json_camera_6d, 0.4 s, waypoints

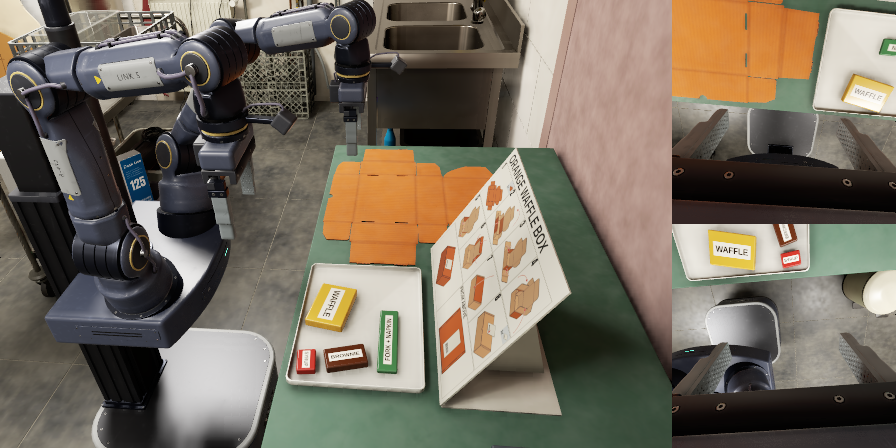R -146 -25 781, 4 82 57, -10 57 -81, 110. L 38 -180 1061, 4 82 57, -10 57 -81, 110. Base. Camera 744, -4 -82 -57
{"right": {"position": [-0.146, -0.025, 0.781], "rotation": [0.994, 0.028, -0.107, -0.104, 0.575, -0.812], "gripper": 0.110}, "left": {"position": [0.038, -0.180, 1.061], "rotation": [0.994, 0.028, -0.108, -0.104, 0.575, -0.812], "gripper": 0.110}, "base": [0.000, 0.000, 0.000]}

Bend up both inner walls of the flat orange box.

{"right": {"position": [-0.146, -0.026, 0.782], "rotation": [0.994, 0.027, -0.107, -0.103, 0.574, -0.812], "gripper": 0.110}, "left": {"position": [0.038, -0.180, 1.062], "rotation": [0.994, 0.027, -0.108, -0.104, 0.574, -0.812], "gripper": 0.110}, "base": [0.031, 0.100, -0.003]}
